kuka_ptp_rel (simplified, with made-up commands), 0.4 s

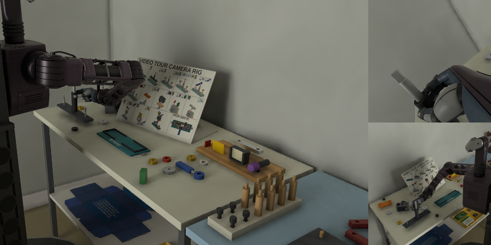R joints 83 13 -122 83 -132 -32 -65, 427 184 114, -63 76 -18, 77 64 0, 20, tips 11 21 104, 19 53 105, 5 54 105, -8 34 48, -18 34 44. Torso joints 566. Base. Camera -692 -1243 636, 76 56 -34, 60 -80 3

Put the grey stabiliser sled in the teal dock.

PTP_REL {A1 4.05, A2 12.47, A3 -3.63, A4 10.50, A5 -2.96, A6 -2.36, A7 -0.72}
GRIP(4.8)
SET_thumb({thumb_x 2.0, thumb_y 0.3, thumb_z 0.1})
SET_ring({ring_x 0.0, ring_y 0.9, ring_z -0.8})
SET_little({little_x -0.5, little_y 1.7, little_z -1.6})
